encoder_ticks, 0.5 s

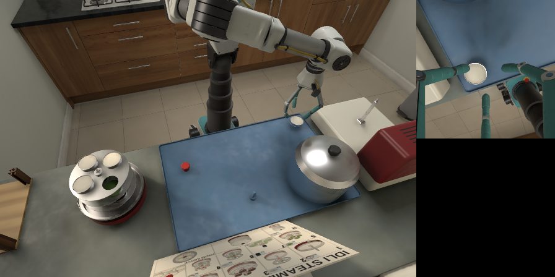R joints 110 5 -114 88 -70 70 42, 459 124 92, 0 0 -100, -83 -55 1, 64, tips 0 -39 199, 33 19 200, -33 20 199. Torso joints 342. Base. Camera 922 -424 734, -58 21 -79, 36 93 -1
3304,2110,753,3049,1250,2844,2521,64,0,-39,199,33,19,200,-33,20,199,342,0,0,2048

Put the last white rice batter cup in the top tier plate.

3287,2067,745,3013,1246,2828,2582,65,0,-39,199,34,20,200,-33,20,199,342,0,0,2048
